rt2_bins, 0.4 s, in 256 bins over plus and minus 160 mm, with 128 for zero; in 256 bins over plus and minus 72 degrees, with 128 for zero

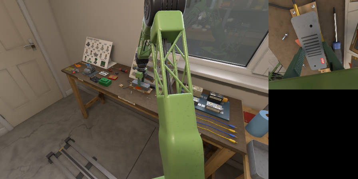R 836 -55 54, 1 -1 -100, 72 -70 1, 51. Head -12 38. Camera 25 177 652, 77 -16 -61, -21 -98 0

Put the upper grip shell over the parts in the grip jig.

0 128 128 124 128 128 128 152 128 128
